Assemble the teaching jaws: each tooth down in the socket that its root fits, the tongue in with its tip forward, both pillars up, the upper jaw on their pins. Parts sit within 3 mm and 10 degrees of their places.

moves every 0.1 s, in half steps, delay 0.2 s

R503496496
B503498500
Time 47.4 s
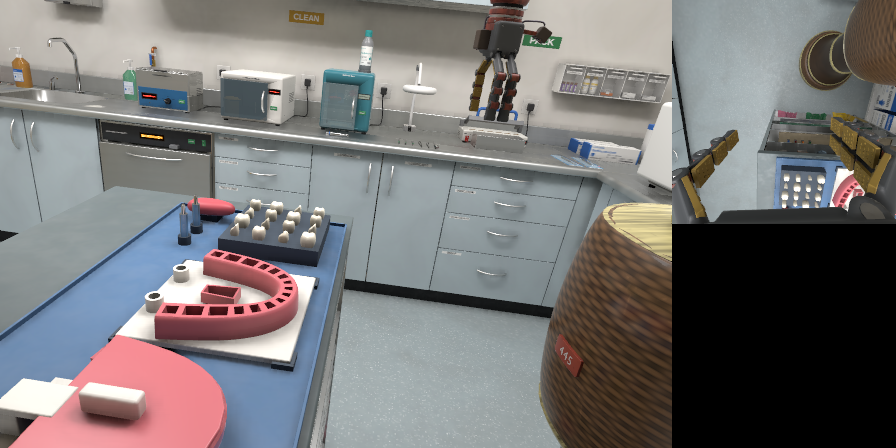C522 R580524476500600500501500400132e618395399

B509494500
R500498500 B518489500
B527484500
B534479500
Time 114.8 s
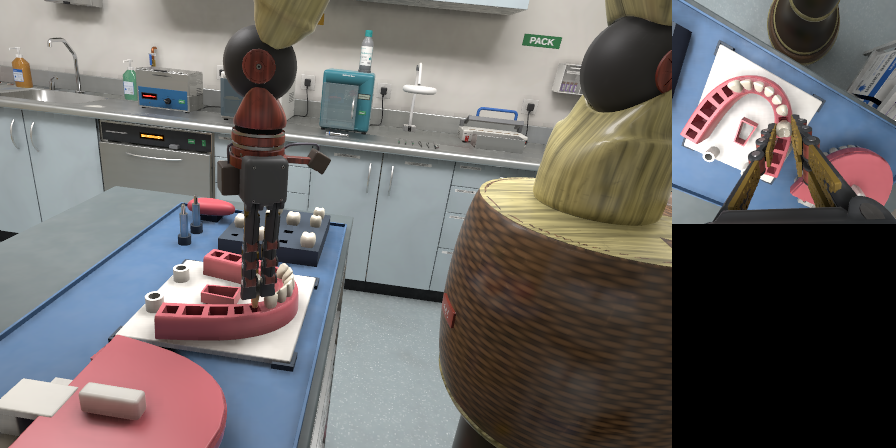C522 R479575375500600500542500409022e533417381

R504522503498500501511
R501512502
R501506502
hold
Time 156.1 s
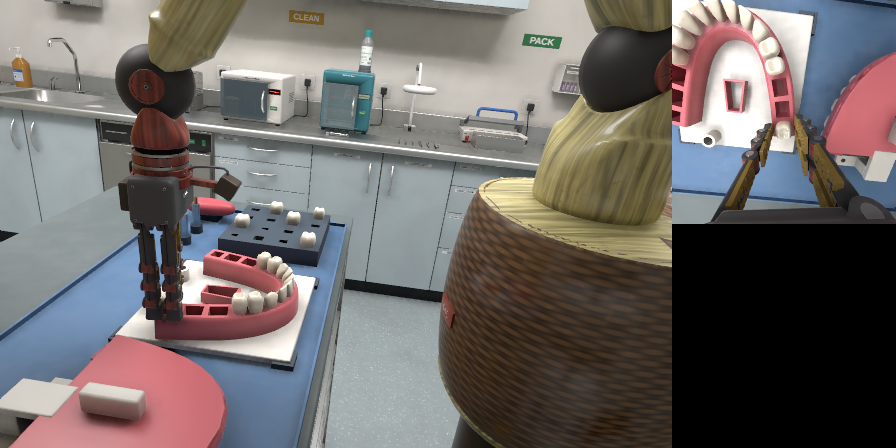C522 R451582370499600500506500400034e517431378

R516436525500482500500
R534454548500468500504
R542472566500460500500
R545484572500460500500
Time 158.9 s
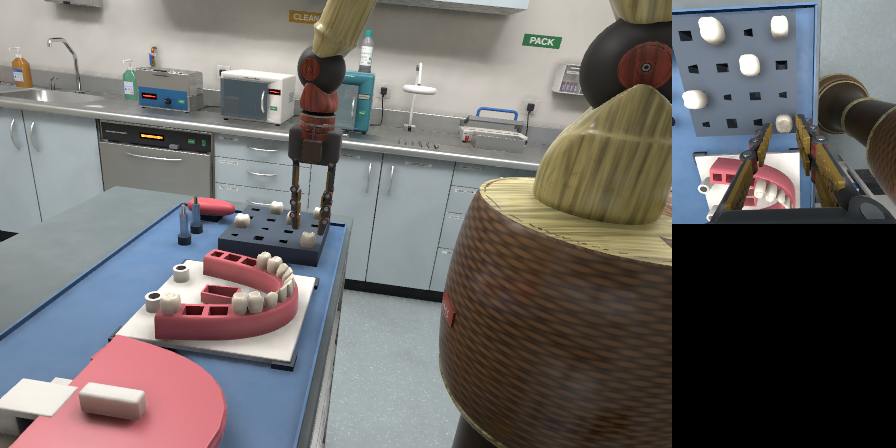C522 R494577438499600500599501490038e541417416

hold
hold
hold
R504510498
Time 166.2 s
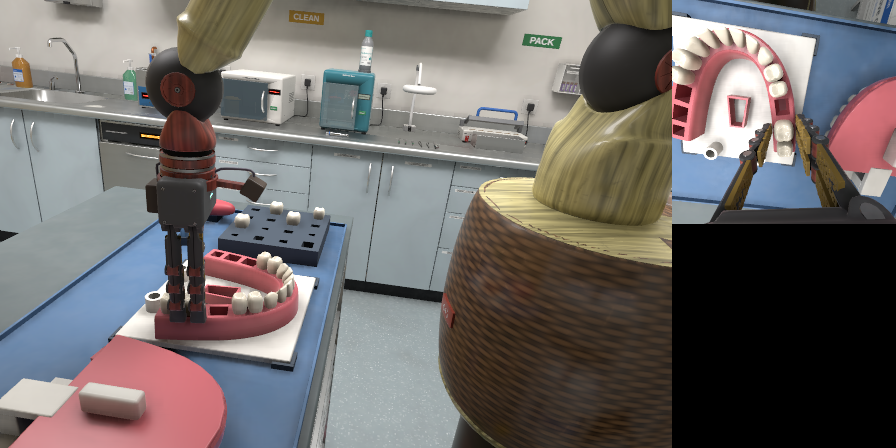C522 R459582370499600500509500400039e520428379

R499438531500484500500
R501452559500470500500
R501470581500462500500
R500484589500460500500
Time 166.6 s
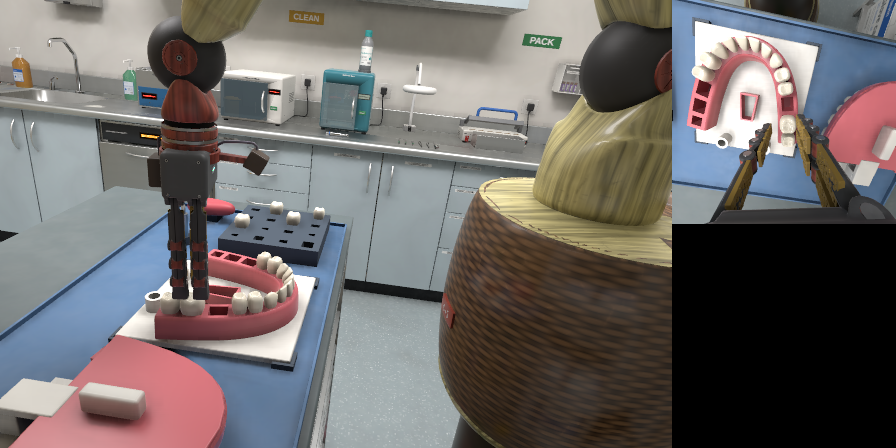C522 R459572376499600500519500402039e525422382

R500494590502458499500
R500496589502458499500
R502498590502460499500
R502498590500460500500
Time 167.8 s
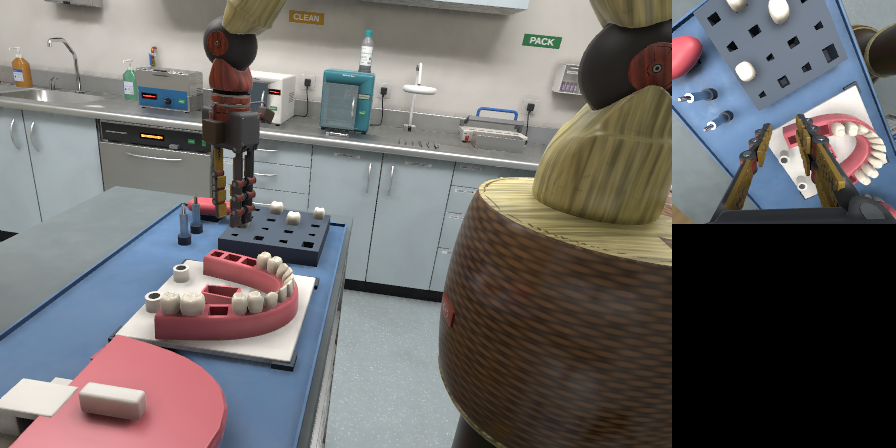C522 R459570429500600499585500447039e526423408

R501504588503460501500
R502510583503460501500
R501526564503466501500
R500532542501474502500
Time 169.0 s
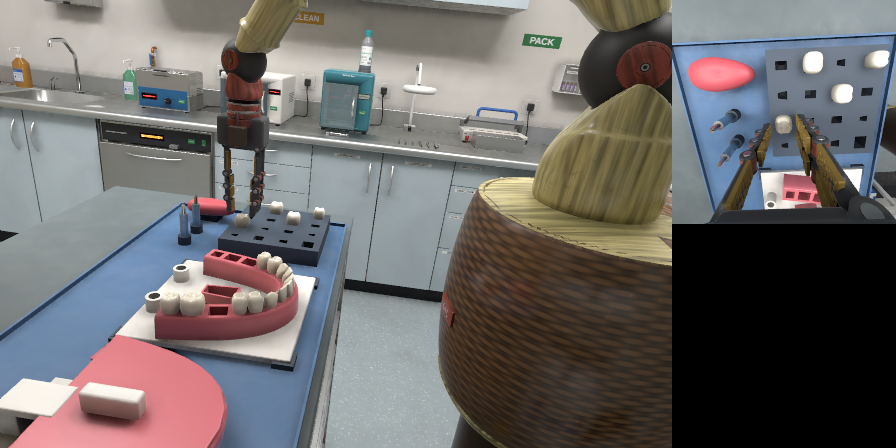C522 R458577455500600500599500490039e523431424

hold
hold
hold
R503508496
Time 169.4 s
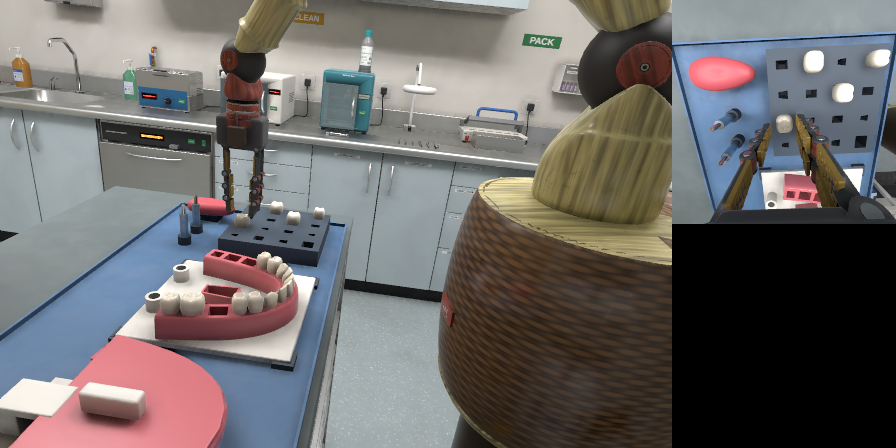C522 R458577455500600500599500490039e523431424

R505520496
R505530496
R503528496501500502462
R503520496
R504510498
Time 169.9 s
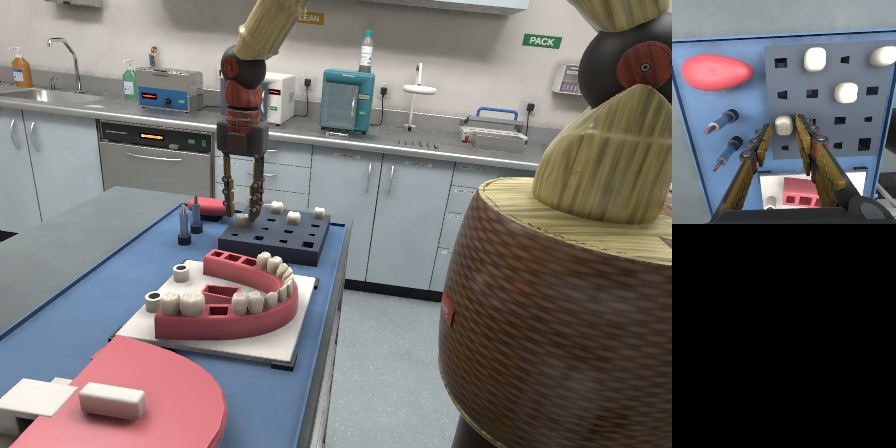C522 R458582454500600500599500490039e521434425

hold
hold
hold
hold
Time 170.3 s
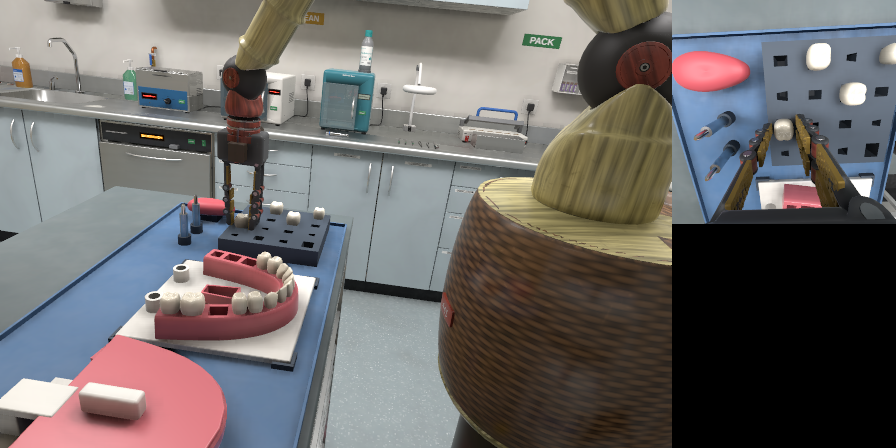C522 R458584454499600500599501490033e520435425

hold
hold
R501470497
R501442497500502500500
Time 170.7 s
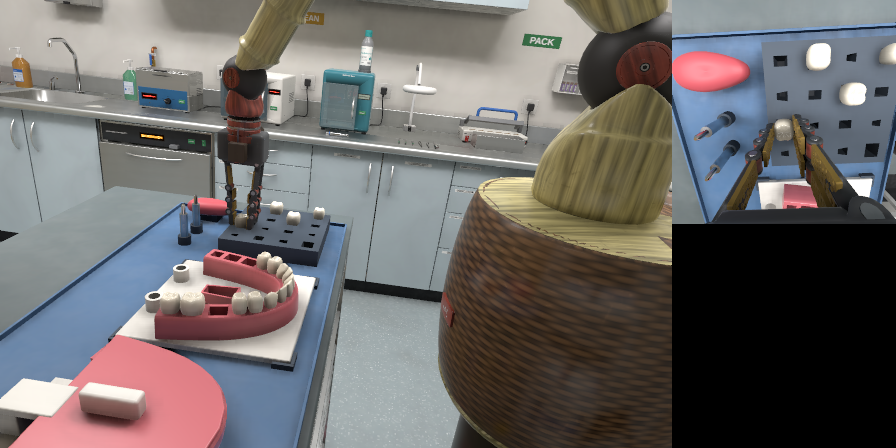C522 R458584454499600500599501490028e520435425

R501414488500514500500
R507410472499528498500
R508424446499538498500
R510448422499540498500
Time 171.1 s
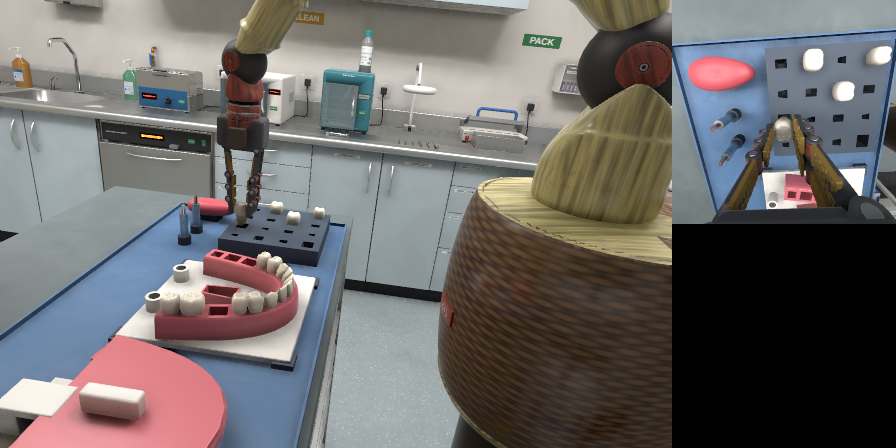C522 R458575454499600500599501486027e524429423

R513474405499540498500
R510488400500540500500
R512496399498542501500
R514498398498542501500
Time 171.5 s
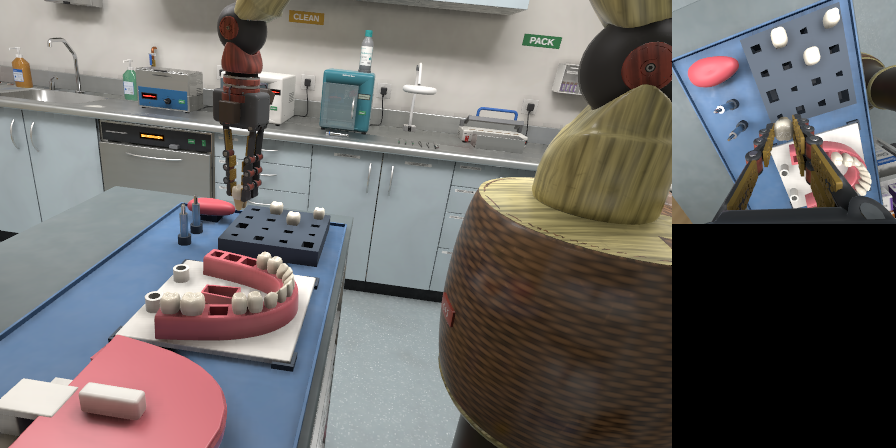C522 R460564437500600501590501457027e530419411

R515496400498540501500
R515496400497540499500
R513496401497540499500
R513498401498542501500
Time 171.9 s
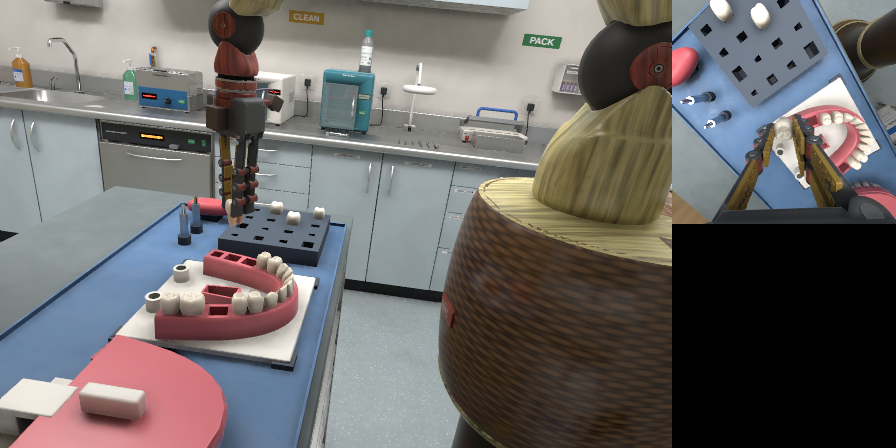C522 R462564417499600501574501433027e532416401

R512496399498542501500
R515498400497540499500
R513496401498540501500
R512500404498540501500
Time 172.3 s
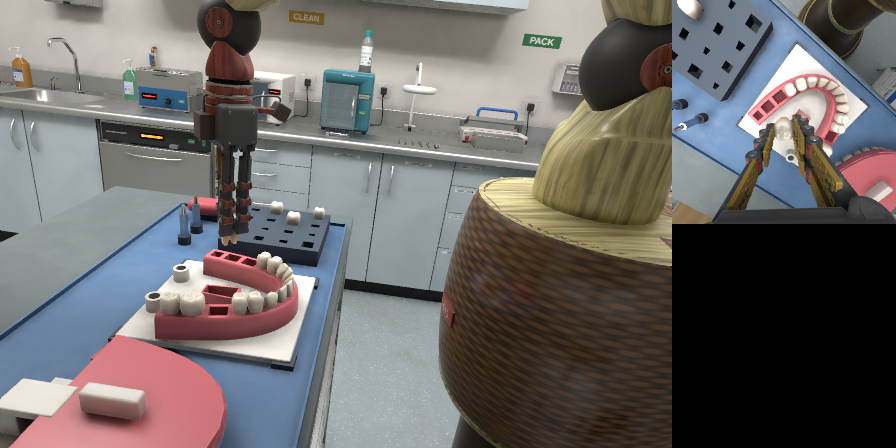C522 R464564399499600501554501416027e533415393

R511512406498540501500
R511528415497538499500
R508544447497528499500
R504550480498514501500
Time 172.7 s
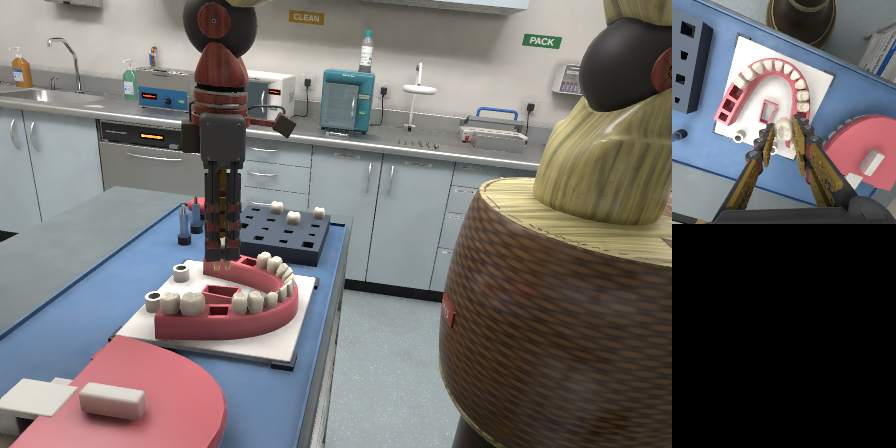C522 R466565378499600501528501404027e533415383

R503536501498504501500
hold
hold
hold
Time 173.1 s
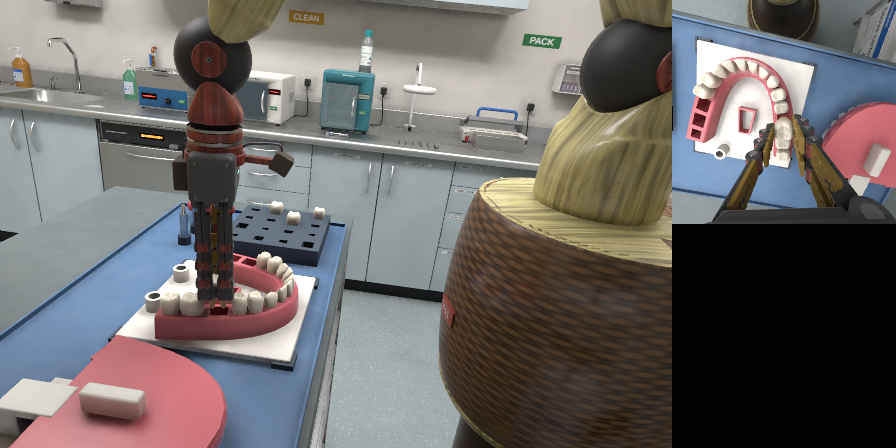C522 R467574371500600500515500401027e528420379

hold
hold
hold
R500498504
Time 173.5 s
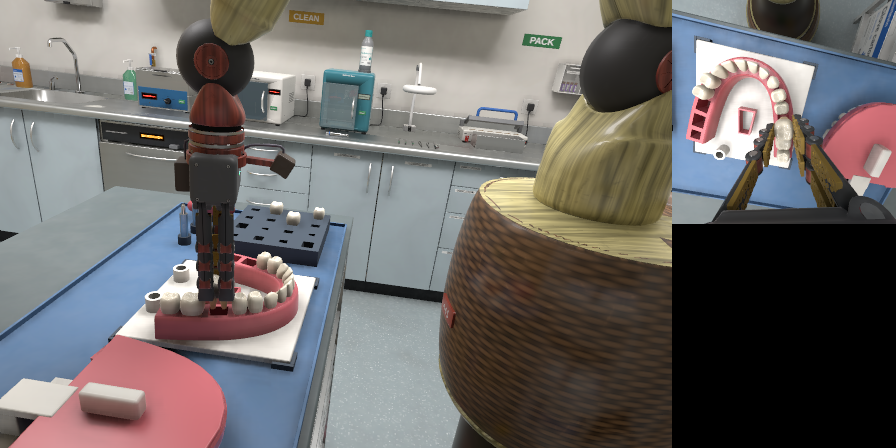C522 R467574371499600500515500401027e529420379

hold
hold
hold
R504502503
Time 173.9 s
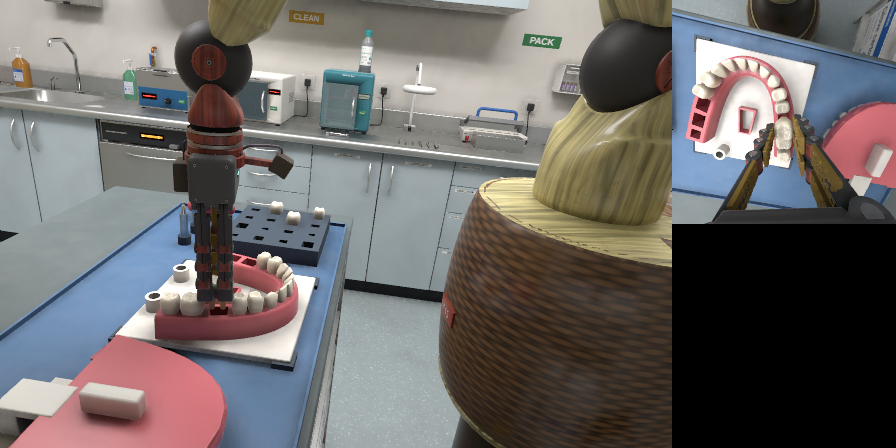C522 R467574372499600500515500401027e528420380

R504508503
R504518503
R503522501
R503524501
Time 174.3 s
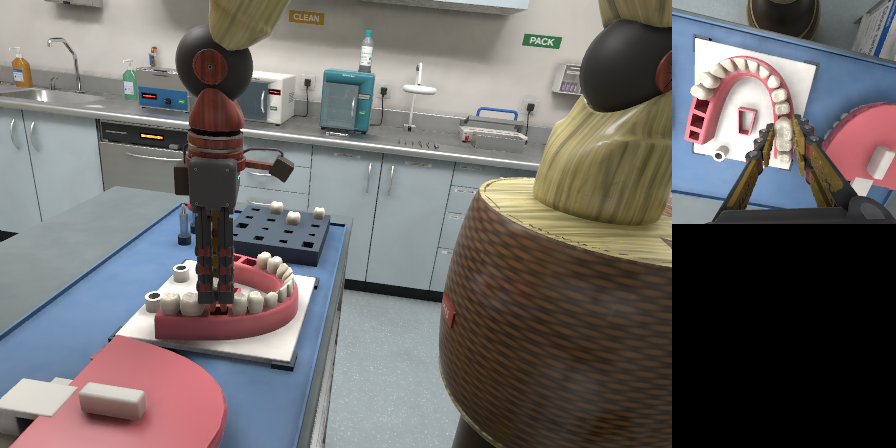C522 R467576372499600500515500401027e527422379

R503520501498500501510
R504512503
R504506503
hold
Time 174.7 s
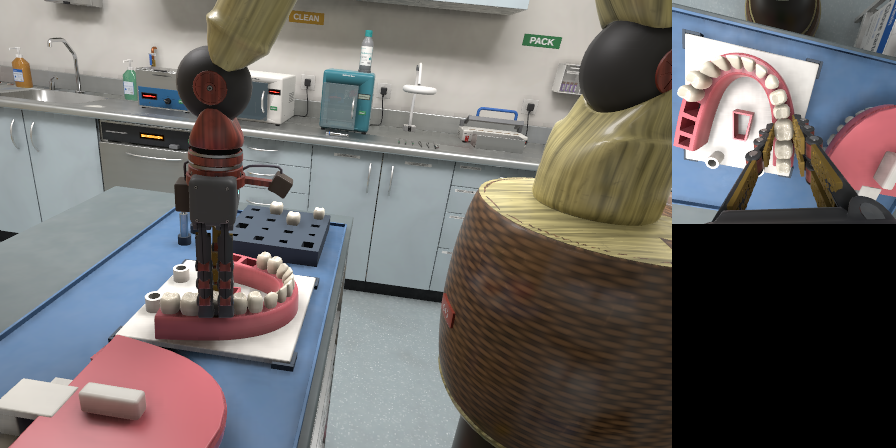C522 R467581371500600500515500401027e525425379

hold
hold
hold
hold
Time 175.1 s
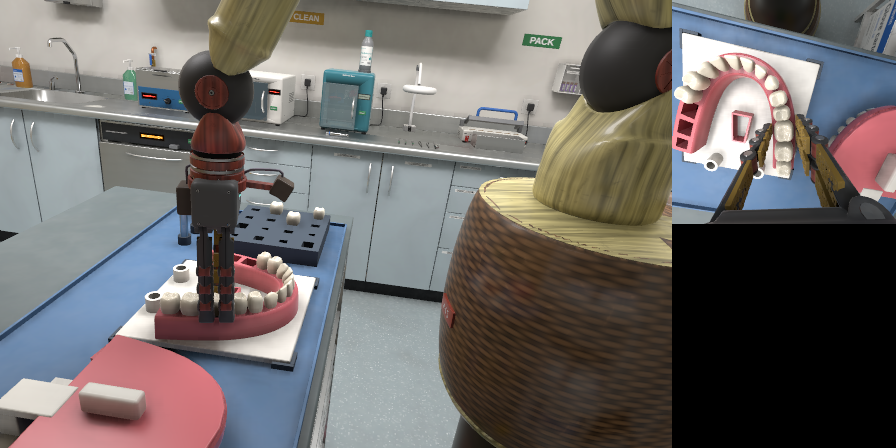C522 R467582372499600500515500401038e524425379

R501496502
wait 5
R504496503
hold
hold
hold
R503472501500502500500
R503448507500504500500
R509438529500518500500
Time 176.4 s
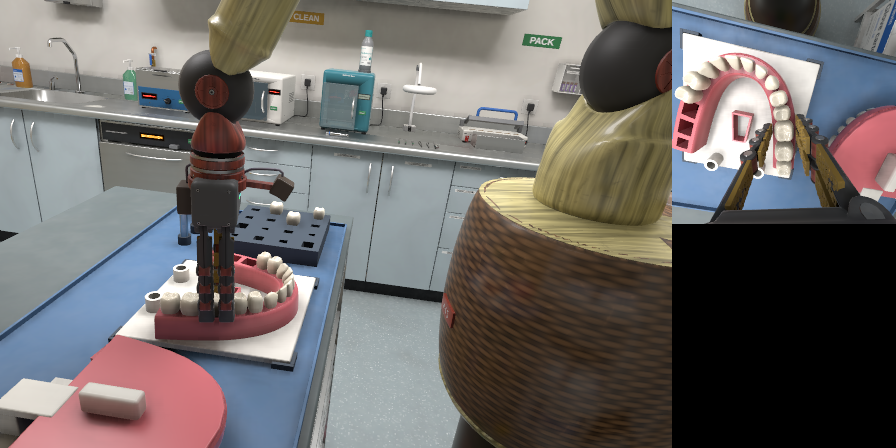C522 R467581372500600500515500401038e525424379

R522454556500532500497
R524472575500540500500
R524486584502540499500
R524494584501540497500
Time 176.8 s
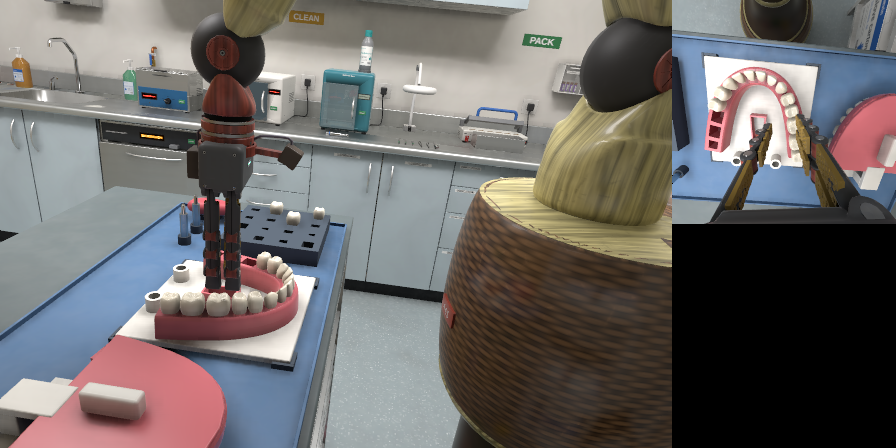C522 R470571381499600499496499400037e532417385

R526496583501540497500
R526496583500540500500
R528496584503540501500
R529498586502540499500
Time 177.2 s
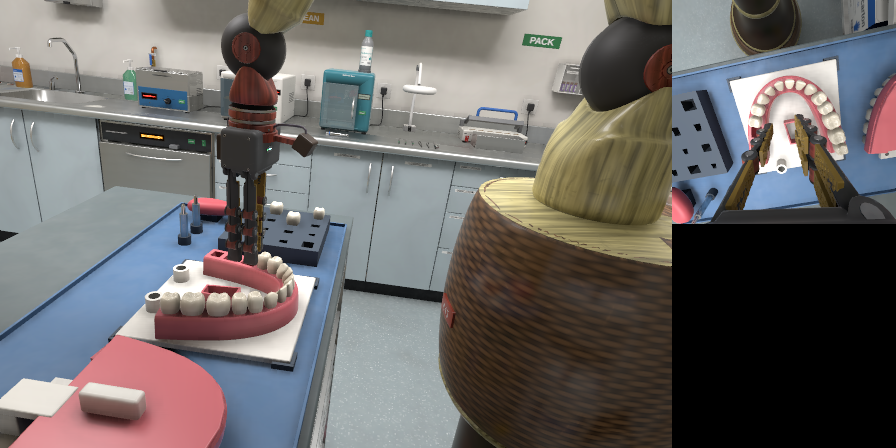C522 R475570398499600499468499405035e535415394

R527498585502540499500
R524498584500540500500
R526498583502540499500
R526496583502540499500
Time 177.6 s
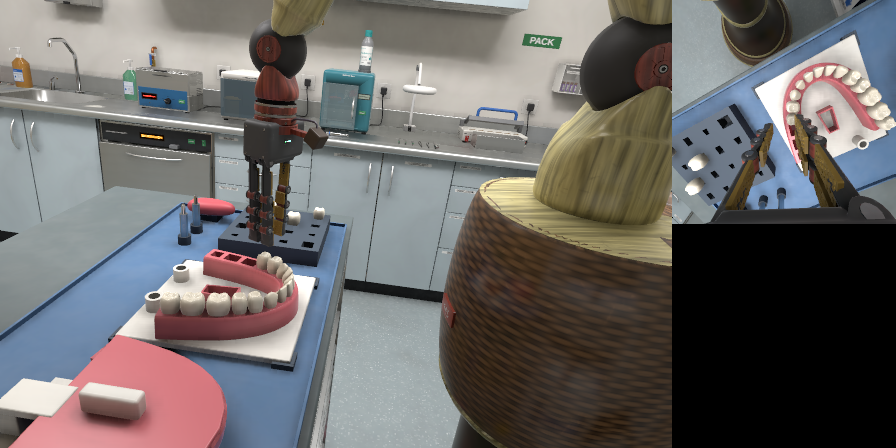C522 R480571413499600499446499416035e537415400

R526496583502540499500
R525496581502540499500
R525498581502540499500
R525498581503540501500
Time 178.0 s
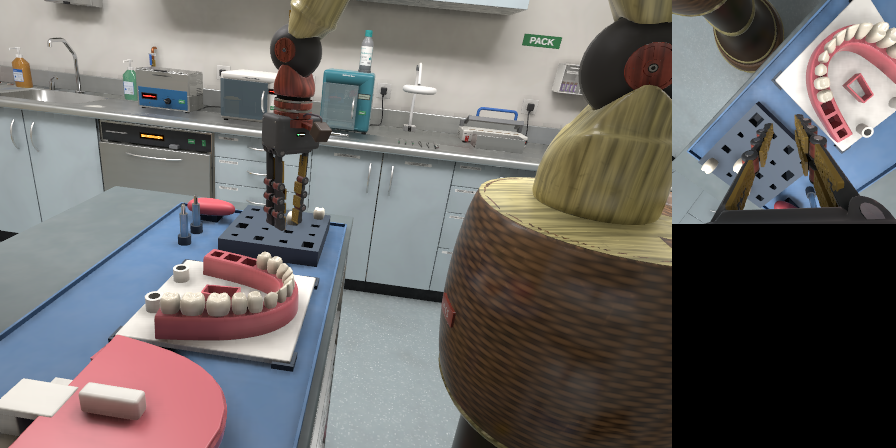C522 R485570432500600499422499438035e540415411

R526498583503542501500
R526496583502542499500
R525496581502540499500
R527498580502540499500
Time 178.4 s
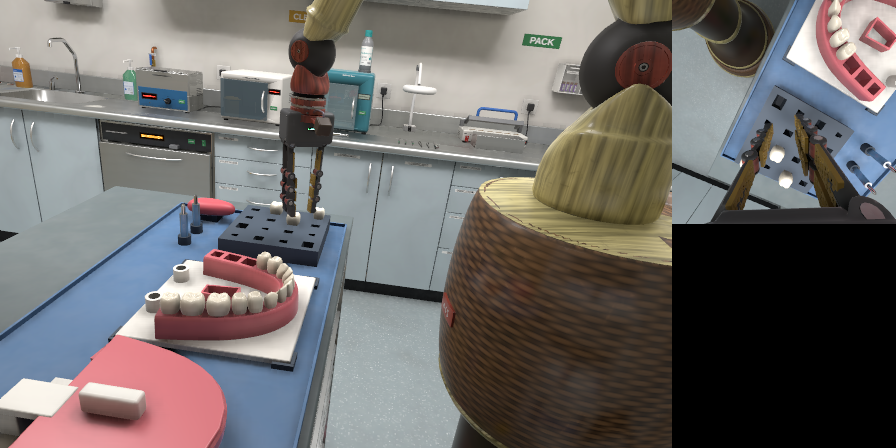C522 R490570449499600499407499463035e543416420

R527500580502540499500
R526504578502540499500
R524510575502538499500
R517524560502534499500
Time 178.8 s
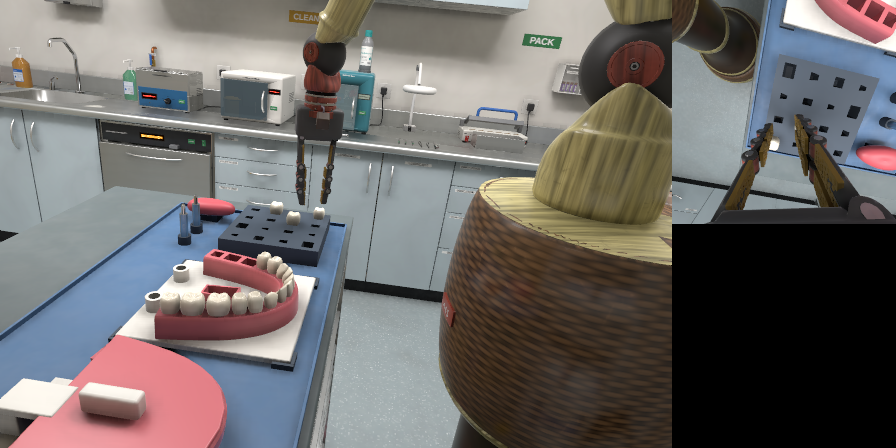C522 R496571466499600499400499491035e545418429

R514534540502528499500
R509524518503516501500
Re487506510
R501496497
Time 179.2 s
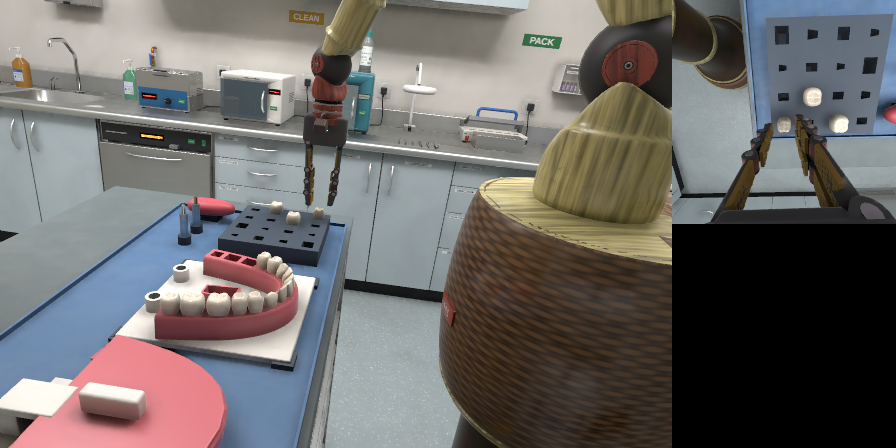C522 R498577476500600499401500510035e544423436

hold
hold
R502508499
R502520499
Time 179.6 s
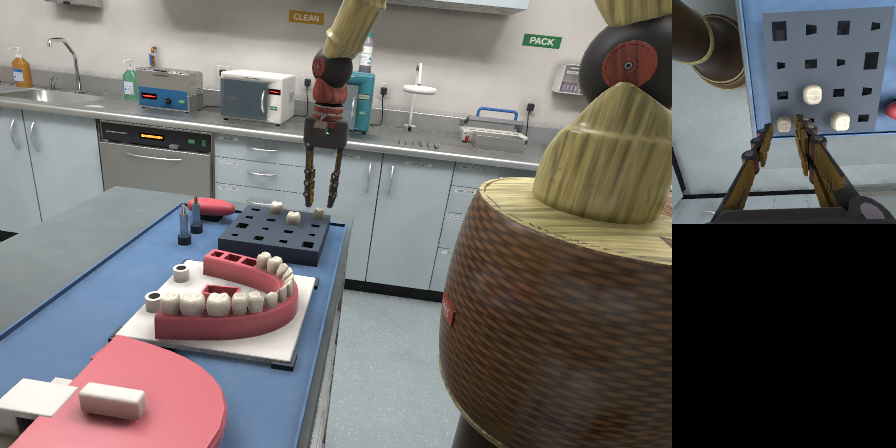C522 R498577476499600500401499510035e543422436

R504530498
R502528499500500500465
R504520498
R502508499
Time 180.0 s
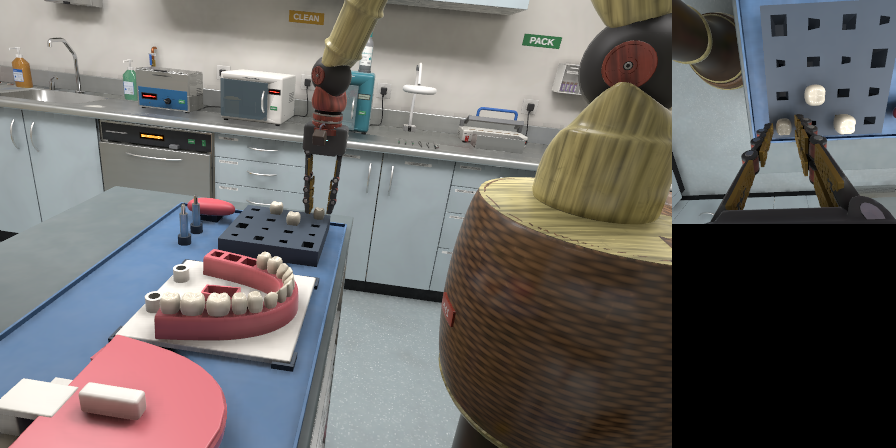C522 R498583476500600500401500510035e541426438

R502502499
hold
hold
hold
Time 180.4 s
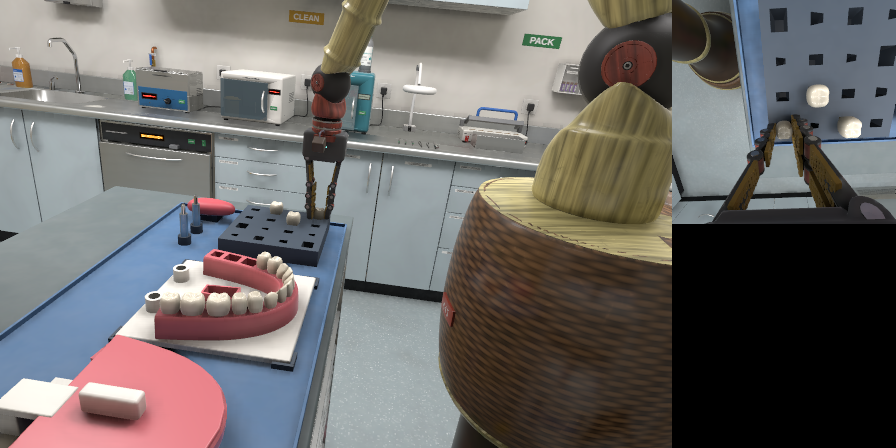C522 R498584476499600500401499510024e540427439

hold
hold
hold
R503472496
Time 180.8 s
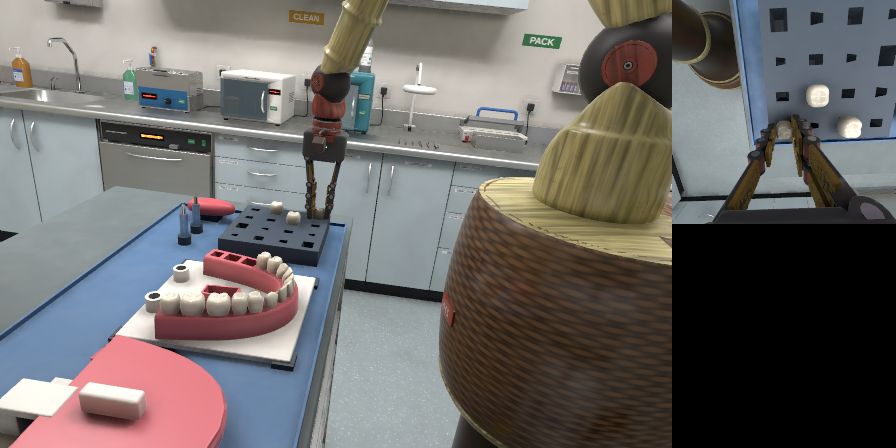C522 R498584476499600500401499510023e540427439

R503446496500498500500
R497424493500484500500
R491422482500470500500
R479432465500464500500
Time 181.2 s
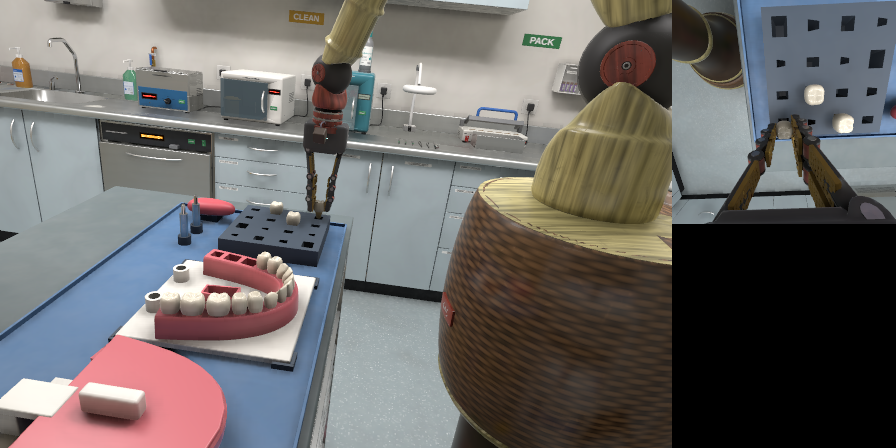C522 R498576475499600500400499506023e544421435

R468448451500462500500
R460470439499460498500
R456486435499460498500
R456494430498460501500
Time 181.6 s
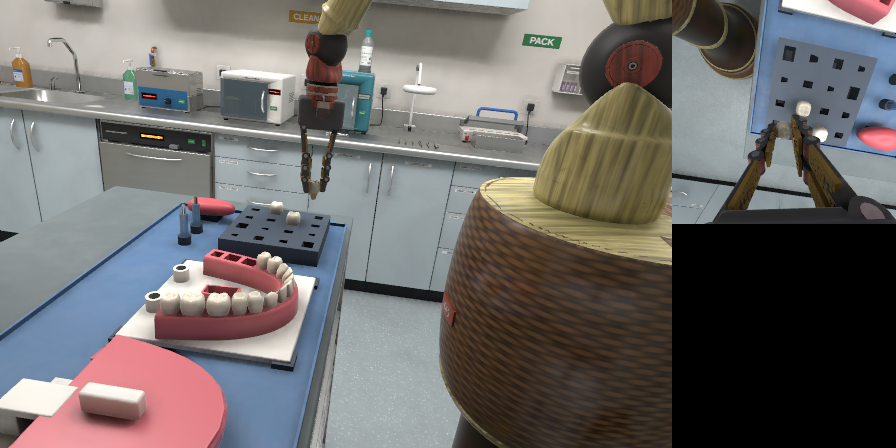C522 R492565467499600501402500480023e545415427

R456496430498460501500
R459496431498462501500
R457496432498462501500
R456496430499462503500
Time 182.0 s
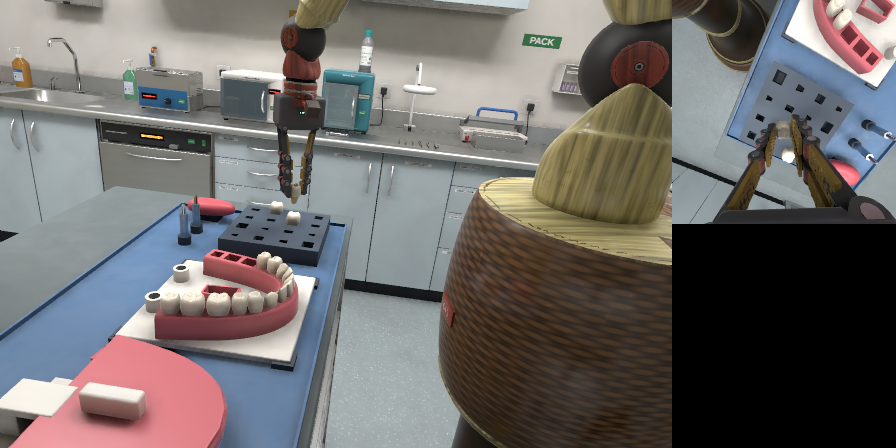C522 R482565453500600500412500453023e540415420

R456496430501460502500
R456496430501460502500
R456496430498460501500
R455496433498462501500
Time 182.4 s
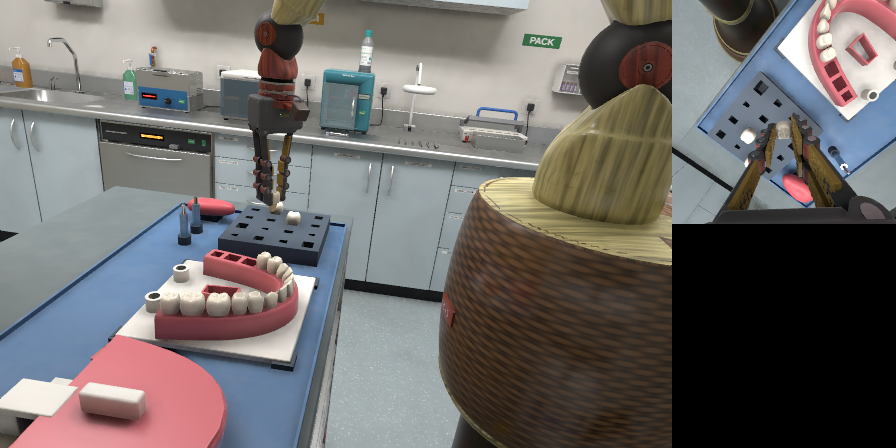C522 R473565439500600501428501431023e536416413

R455496433498462501500
R457498432498460501500
R457502432498460501500
R459514437498462501500
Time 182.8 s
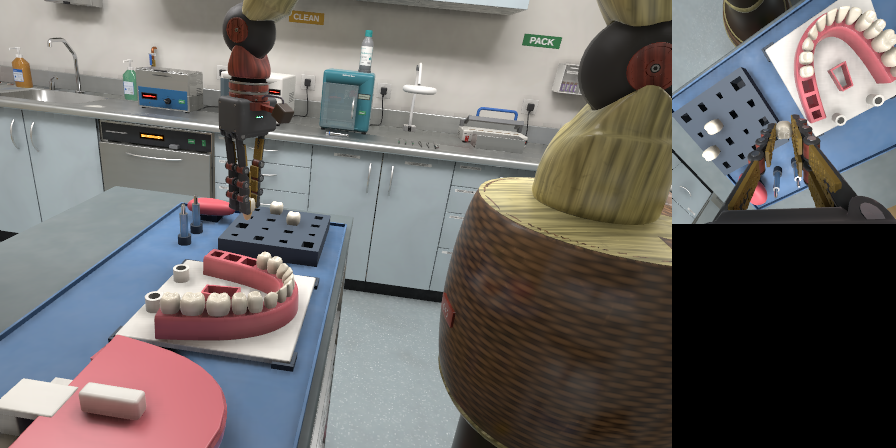C522 R463565425500600500450500413023e531418407

R465530444499464503500
R479544465499474503500
R494546487
R503530501498496501500
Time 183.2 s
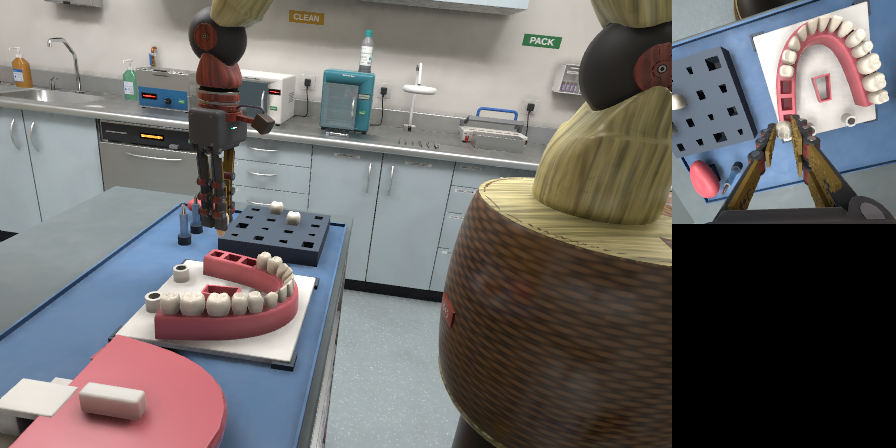C522 R456571414500600500472500404023e524423402

R504510503
hold
hold
hold
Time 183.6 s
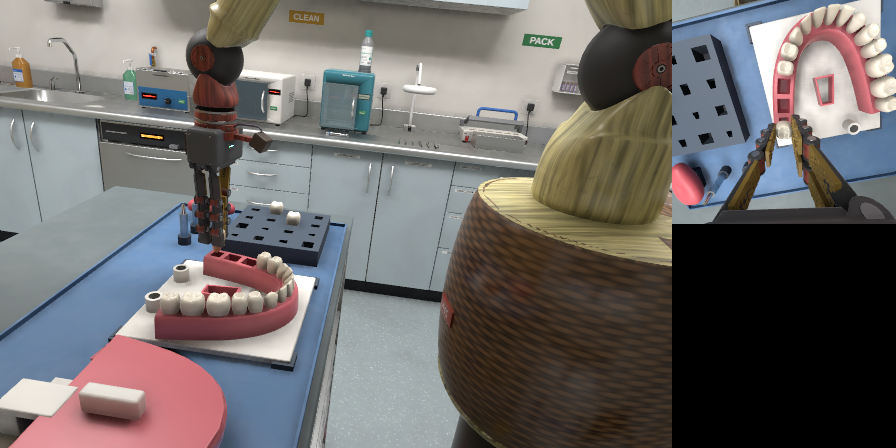C522 R456575414499600499474499403023e522425402

hold
hold
R502496499
hold
hold
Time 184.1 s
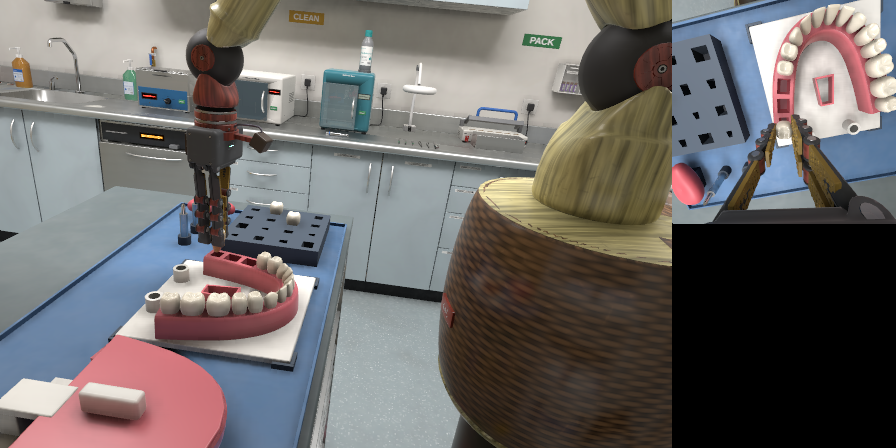C522 R456575414499600500474499403023e522425402

R502498499
hold
R502500499
R503502501
R503510501
R503518501
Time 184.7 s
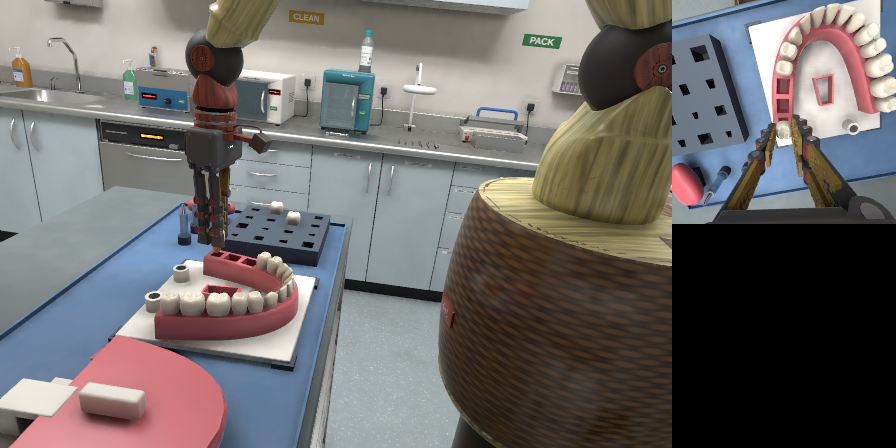C522 R456576414499600500474499403023e522426402

R503520501
R502518499
R502512499501500502511
R504508500
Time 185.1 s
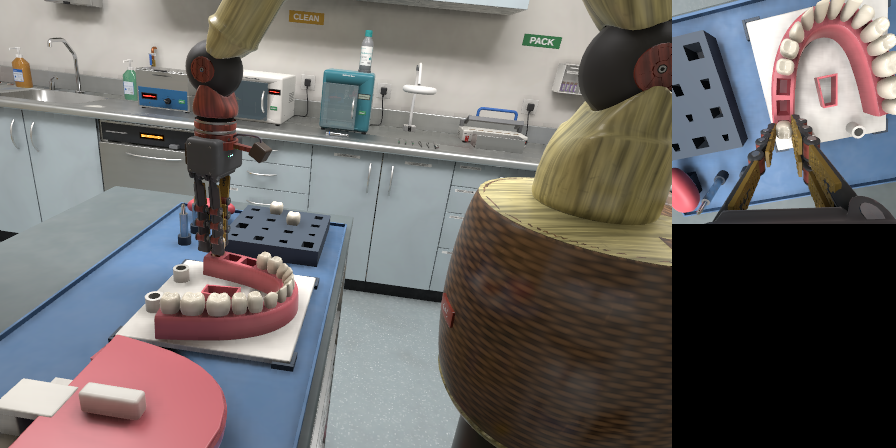C522 R455580414500600500474499403023e519428403

R504504500
hold
hold
hold
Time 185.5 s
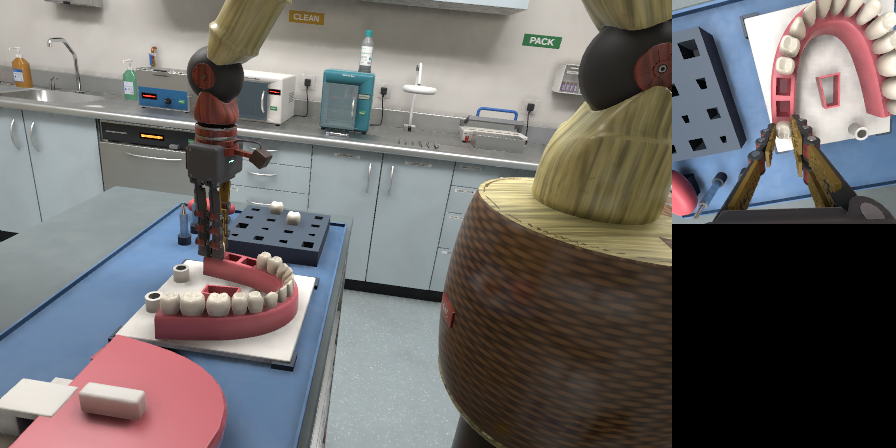C522 R456582414499600500474500403026e519429403

hold
hold
hold
R503472501
R504450503500504500500
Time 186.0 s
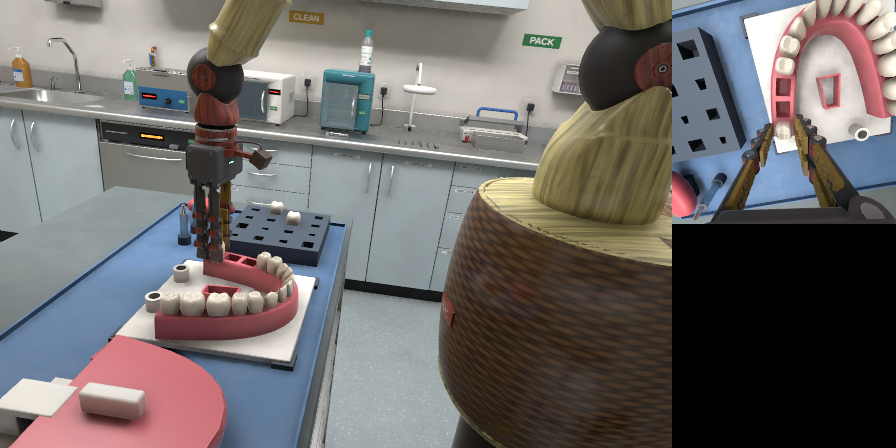C522 R456582414499600500474500403034e519429403

R509440515500516500500
R519454531500530500504
R526470545500538500500
R529482553499542498500
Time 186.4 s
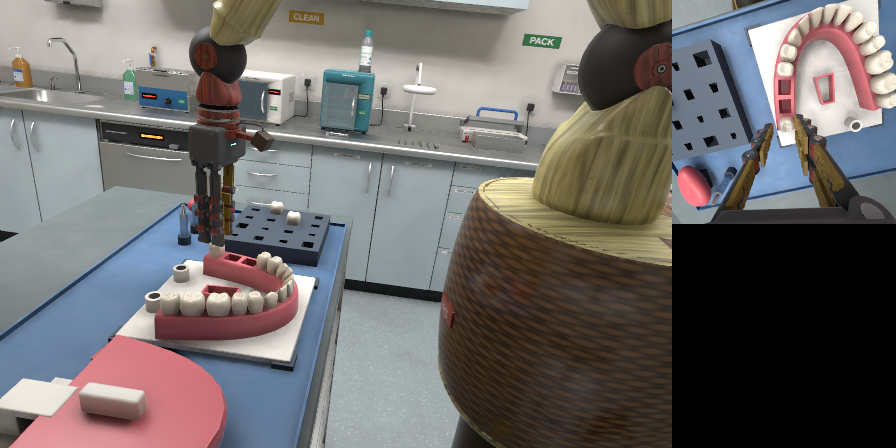C522 R457572417499600500464500407034e524423403

R530490554499542498500
R530494554500540500500
R534496553502540499500
R534496553502540499500
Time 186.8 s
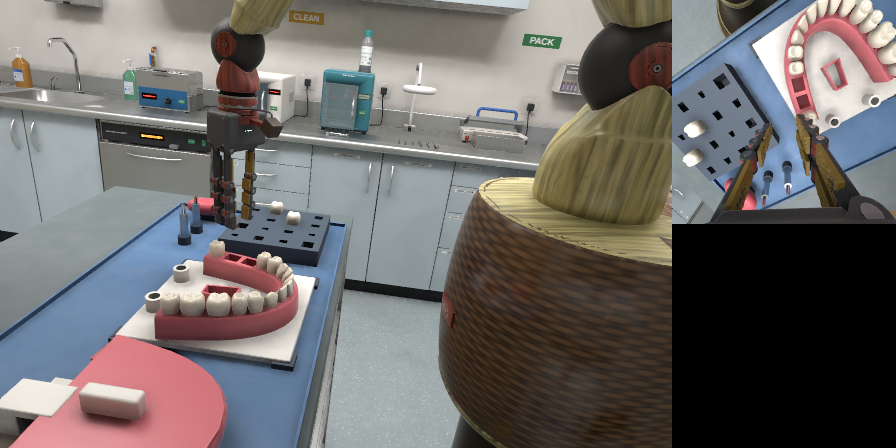C522 R463571428499600499439499421038e528421409

R534496553502542499500
R533498555500542500500
R532496554500540500500
R534498553500540500500
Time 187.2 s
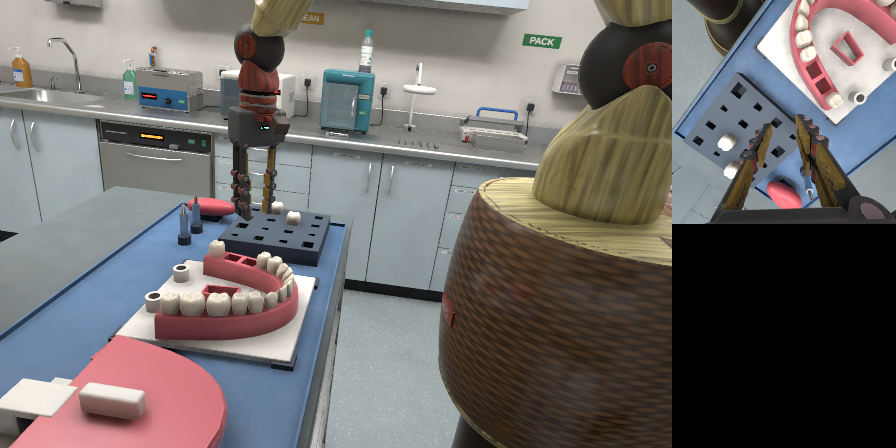C522 R470570439499600500418499442038e531420415

R534498553502540499500
R534498553502540499500
R531498552502540499500
R533500551500540500500
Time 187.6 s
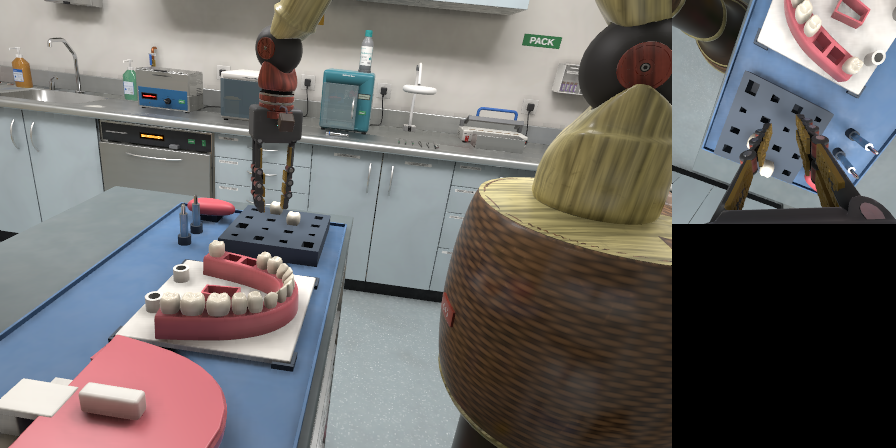C522 R476571450499600500405499468038e535420420

R533504551500540500500
R532510549502540499500
R525524539502536499500
R516532525502530499500
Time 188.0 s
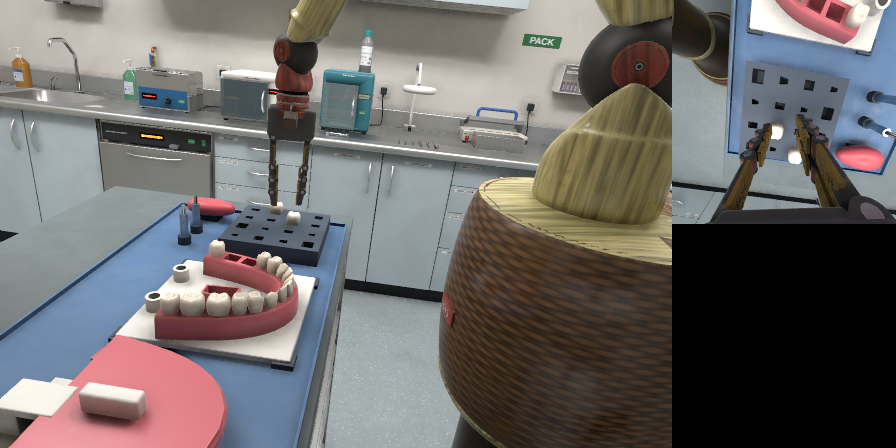C522 R482572461499600499400499496038e537421427

R510522511500518500500
hold
hold
hold
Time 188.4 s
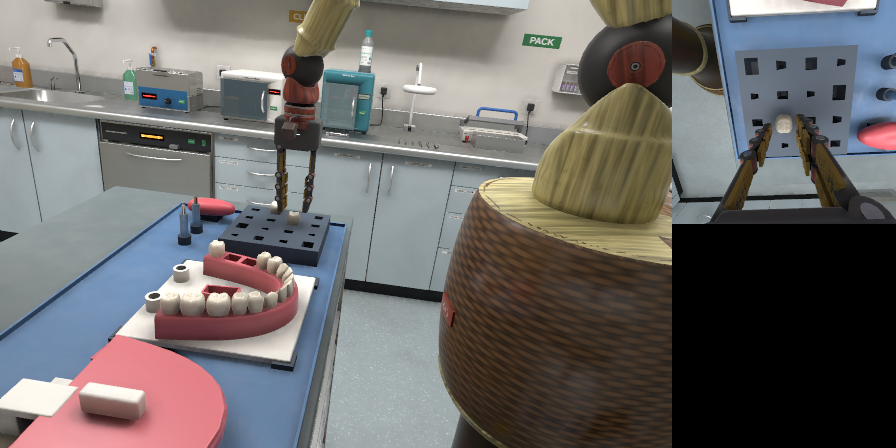C522 R484577465500600499401500510038e536424430

hold
hold
R501510502
R501522502
